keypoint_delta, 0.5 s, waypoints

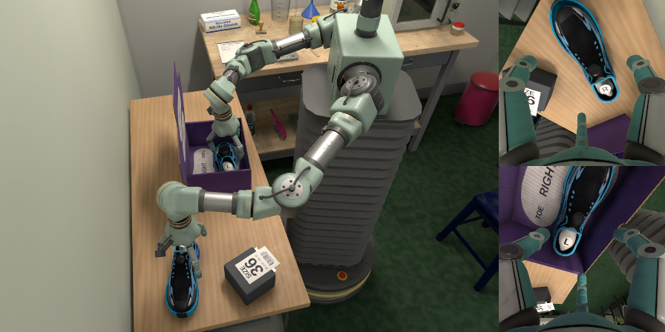R -73 928 989, 11 99 7, 98 -12 14, 105, tips 0 -61 147, 52 30 147, -53 30 147. L -184 951 567, 0 100 -3, -100 0 2, 142, tips 0 79 147, 68 -40 147, -68 -40 146. Base. Camera 1941, 0 72 69, 100 1 0

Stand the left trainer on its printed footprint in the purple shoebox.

R501585497505500495494502504t500500499i500500500m500500500 L500500500i500500500m500500500 B500500500
